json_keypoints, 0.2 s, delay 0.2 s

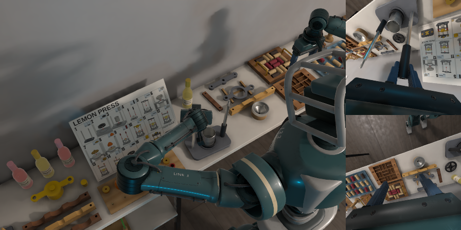R 399 -362 331, 0 0 -100, 9 100 0, 82. L 446 120 268, 55 -39 -74, 58 82 0, 23. Base. Camera -160 587 1321, 50 -30 -81, -53 -85 -1
{"right": {"points": [399.1, -361.5, 451.2, 394.2, -412.3, 331.2, 403.7, -310.8, 331.2]}, "left": {"points": [380.0, 166.4, 356.9, 458.0, 137.6, 267.8, 433.3, 102.7, 267.8]}, "base": [0.0, 0.0, 0.000]}

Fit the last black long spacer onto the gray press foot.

{"left": {"points": [379.6, 166.5, 291.9, 454.6, 133.3, 202.8, 435.9, 106.9, 202.8]}, "base": [0.0, 0.2, 0.000]}
